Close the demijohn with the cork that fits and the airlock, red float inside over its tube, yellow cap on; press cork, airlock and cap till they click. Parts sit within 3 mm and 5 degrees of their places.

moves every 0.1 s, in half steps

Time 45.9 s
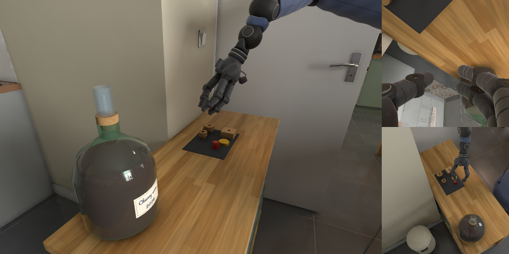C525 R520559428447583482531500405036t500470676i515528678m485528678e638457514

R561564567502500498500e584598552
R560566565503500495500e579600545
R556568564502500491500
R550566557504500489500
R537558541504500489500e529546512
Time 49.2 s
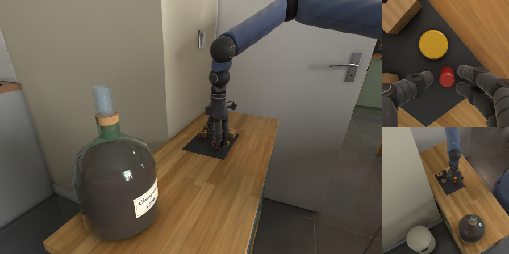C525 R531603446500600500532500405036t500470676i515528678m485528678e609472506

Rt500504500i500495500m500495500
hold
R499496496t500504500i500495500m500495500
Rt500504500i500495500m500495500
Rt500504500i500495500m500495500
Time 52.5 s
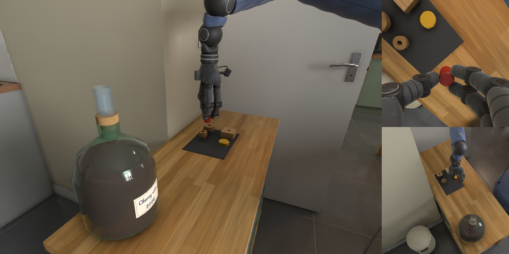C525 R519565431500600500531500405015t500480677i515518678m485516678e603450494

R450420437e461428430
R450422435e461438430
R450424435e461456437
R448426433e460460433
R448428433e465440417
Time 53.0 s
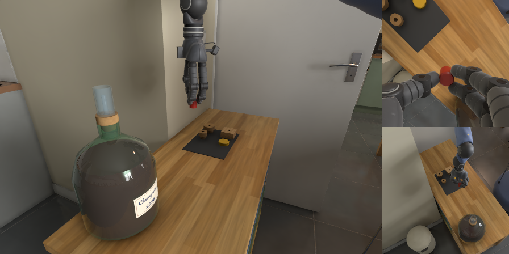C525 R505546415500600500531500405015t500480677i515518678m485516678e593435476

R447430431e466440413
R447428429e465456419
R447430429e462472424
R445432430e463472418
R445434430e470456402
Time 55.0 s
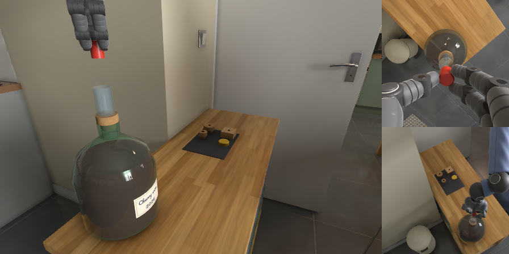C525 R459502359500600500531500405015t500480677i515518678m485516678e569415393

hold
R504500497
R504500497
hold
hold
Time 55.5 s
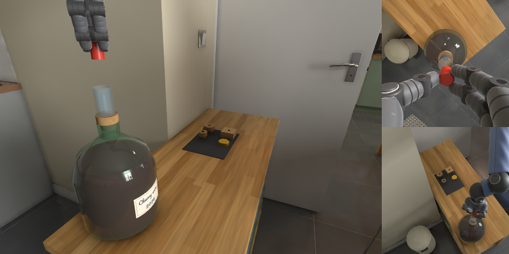C525 R459502359500600500531500405015t500480677i515518678m485516678e569415393

R502516498i500496499
R502532498
R500544498500500498500
R500542498
R499540496
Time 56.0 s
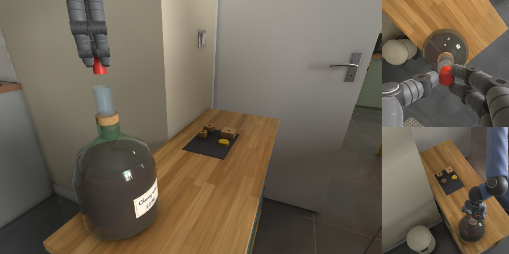C525 R459511359501600500531499405015t500479677i515517678m485516678e566419396

R502530498
R504520497
R504516497
R502514498
R502516498
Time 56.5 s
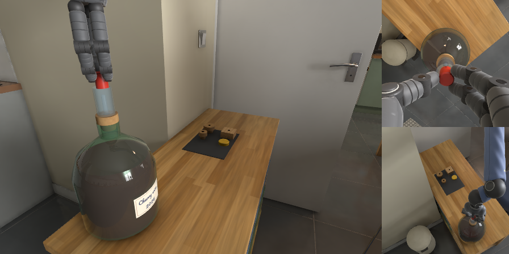C525 R458517359501600500532499405015t500479677i515517678m485516678e564422399

R502514498
R502512498
R502506498
hold
hold
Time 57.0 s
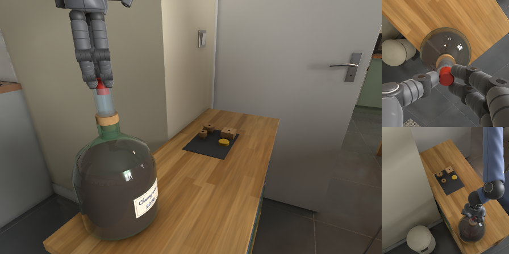C525 R458520359501600499531499405015t500479677i515517678m485516678e564423401

Rt500501500i500498500m500499500
R504500497t500501500i500500501m500501500
Rt500499500i500502500m500502500
Rt500497500i500503500m500503500
Rt500496500i500505500m500504500
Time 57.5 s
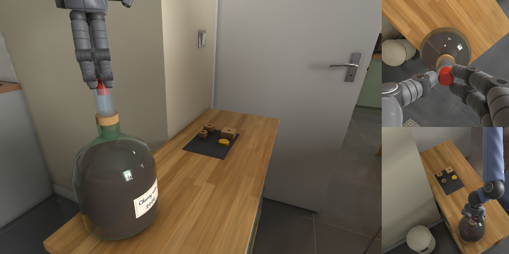C525 R458520359501600499531499405018t500477677i515518678m485517678e564423401

Rt500492499i500510500m500511500
Rt500485499i500521500m500522500
Rt500483500i500528500m500528500
R502498498t500489500i500516500m500516500
Rt500495500i500505500m500505500
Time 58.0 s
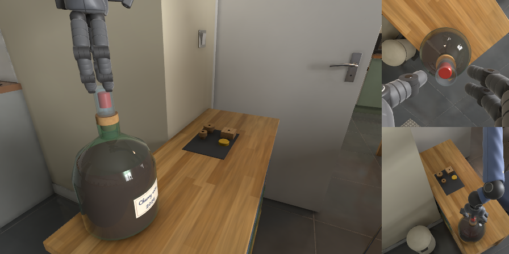C525 R458521359501600499531499405062t500459677i515543678m485543678e563423401

Ri500498500m500498500
hold
hold
hold
hold
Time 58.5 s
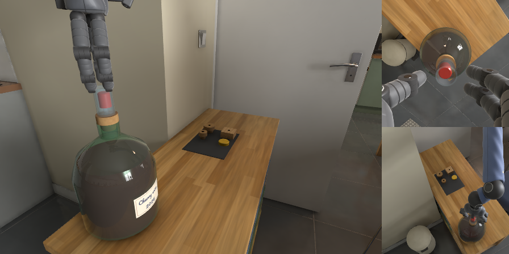C525 R458521359501600499531499405061t500458677i515542678m485541678e563423401

hold
R504484499
R509462504
R522456520499500504500e527466523
R541472543498500511500e543460583
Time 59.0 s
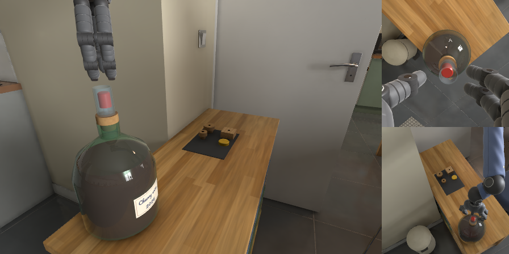C525 R461515362499600499531500405061t500458677i515542678m485541678e567419403

R557492562495498513500e551470630
R561508567493498516500
R560520565493496516500
R562528563491496518500
R564532563491494518500
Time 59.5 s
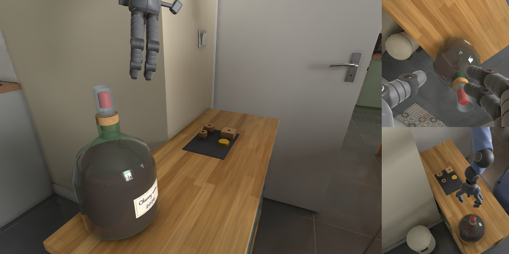C525 R476519379483598493534499406061t500458677i515542678m485541678e582414440

R566536566489494518500e568528645
R565540568490492520500e573536640
R565544570490492520500e579546639
R568546572489490518500e582554632
R568548572489490517500e587560625
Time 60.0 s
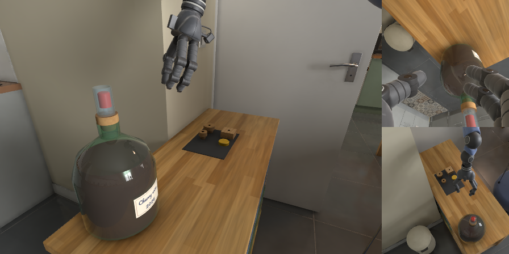C525 R491530396468593484541498409061t500458677i515542678m485541678e603423476

R565550570489490517500e589566619
R565552570491490516500
R565552570493490514500
R565552568494490511500
R563554569494492509500e592576581
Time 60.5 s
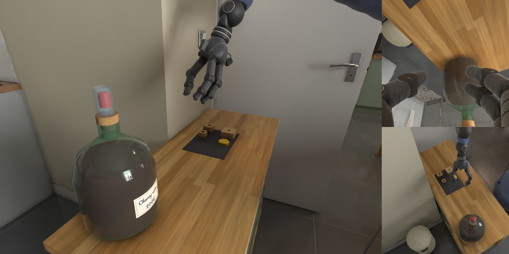C525 R509545416457586473550498413061t500458677i515542678m485541678e626441503

R563554569495492507500e592574571
R563554567497490507500e595574564
R561556567499490504500e592582559
R558554566499490504500e589602555
R558556564498492502500e586622552
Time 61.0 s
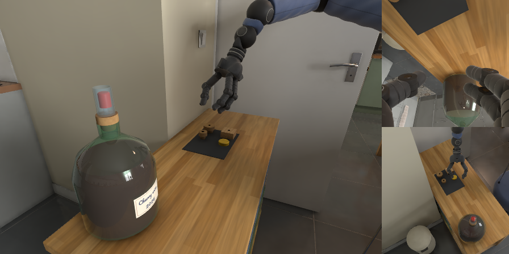C525 R525560434455583467557499418061t500458677i515542678m485541678e650462519

R560560565500492500500e586616544
R558560566504492499500e580596531
R558560564505494497500e571578520
R555562560507496494500
R552562557507496493500
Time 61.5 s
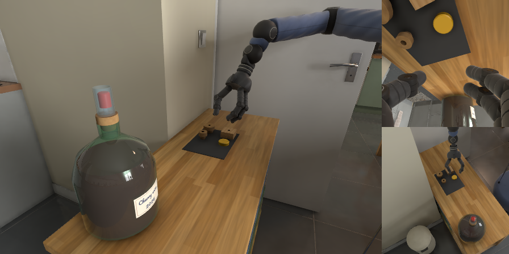C525 R540577451458585467561500421061t500458677i515542678m485541678e670485527

R544558548509498492500
R531552534507498493500
R518536521505500493500
R508516509503500495500
R502500500
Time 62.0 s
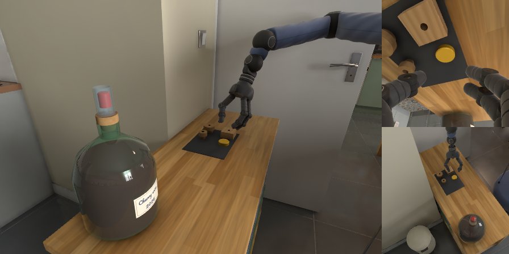C525 R546587458463588470563499422061t500458677i515542678m485541678e675490528

hold
R502496498
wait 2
R500496498
R500494498
hold
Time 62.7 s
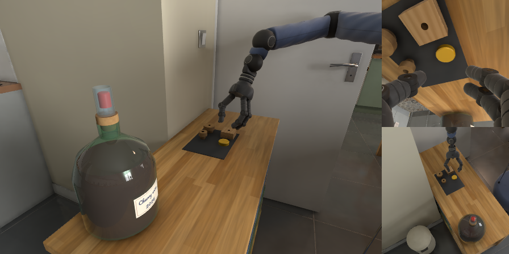C525 R546587458463588470562499422061t500458677i515542678m485541678e674489528

hold
hold
R497510495505500495500
R492524491510500490500
R487530488515500483500e416482490
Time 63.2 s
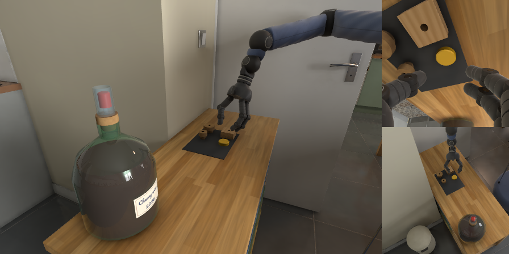C525 R545590458468591474563500422061t500458677i515542678m485541678e668488527

R487526488520500476500e397476486
R490524490521500473500e381468475
R490524490523500473500e377458468
R492526491523500473500
R490526490521500475500
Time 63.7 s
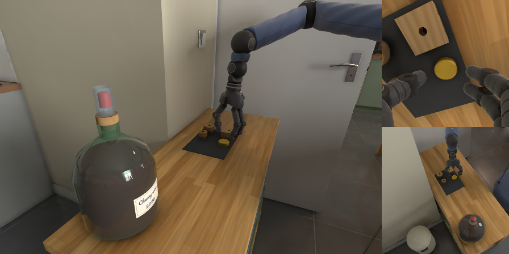C525 R542598456490599491563499422061t500458677i515542678m485541678e639479520

R492530491518500480500
R494536493515500485500
R497532496508500490500
R499524496
R504512499
